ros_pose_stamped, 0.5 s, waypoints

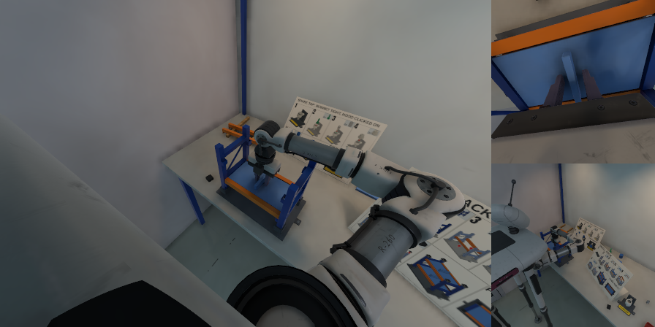R 621 200 126, 0 0 -100, -12 -99 0, 34. Base. Head 32 46. Camera 239 42 642, 59 36 -72, 52 -85 0
pose: {position: {x: 0.6213, y: 0.2002, z: 0.1255}, orientation: {x: -0.998, y: 0.059, z: 0.002, w: 0.000}}
gripper: {position: 0.0345}
base: {forward: 0.0000, left: 0.0000, turn_left: 0.000}
head: {pan: 0.551, tilt: 0.800}

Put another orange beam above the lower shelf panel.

pose: {position: {x: 0.6230, y: 0.2013, z: 0.1566}, orientation: {x: -0.998, y: 0.059, z: 0.001, w: 0.000}}
gripper: {position: 0.0425}
base: {forward: 0.0000, left: -0.0005, turn_left: 0.000}
